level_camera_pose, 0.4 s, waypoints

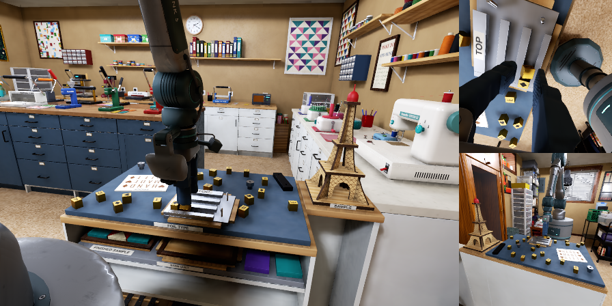R -96 267 494, 1 100 6, -16 6 -99, 33. Base. Camera 340, 1 30 96, 100 -3 0
R476567373501600506484506401033 B500500500

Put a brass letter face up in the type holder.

R476573374501600506484506401030
